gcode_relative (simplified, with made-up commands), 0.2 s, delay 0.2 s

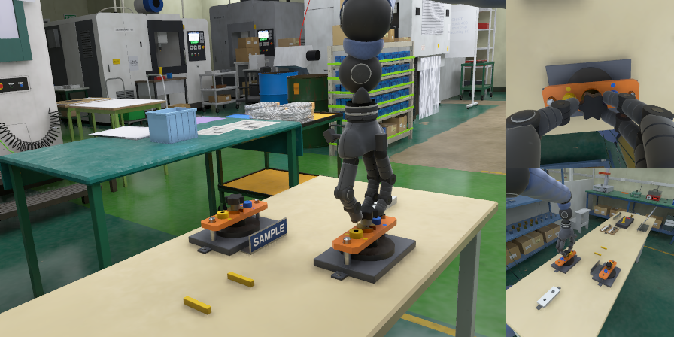R 660 -138 104, -3 -1 -100, -73 -68 3, 32, tips 0 -27 176, 15 28 177, -15 28 178. Base. Camera 833 729 417, 5 -97 -25, -100 -3 -6

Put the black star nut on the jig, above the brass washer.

G91 G1 X0.2 Y-1.4 Z-0.6 A-0.1 B0.0 C-21.5 S17.4
